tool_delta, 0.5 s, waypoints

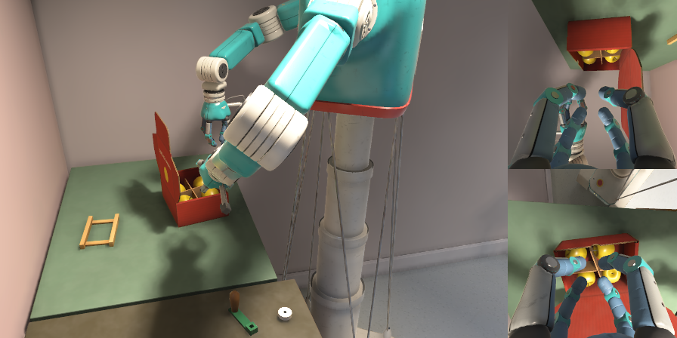R -108 534 1214, 3 100 -1, -47 1 -88, 24, tips 0 -19 122, 19 0 121, 0 18 121, -19 0 121. L -104 528 984, -23 56 80, -56 59 -58, 25, tips 0 20 123, 20 0 123, 0 -19 123, -20 0 123. Base. Camera 733, 0 46 89, 100 0 0

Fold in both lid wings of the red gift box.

R383502455486489497501t500499501i500500502m500502502r499500502 L438544519485500494501t500500500i500500500m500499500r500500500 B500500500
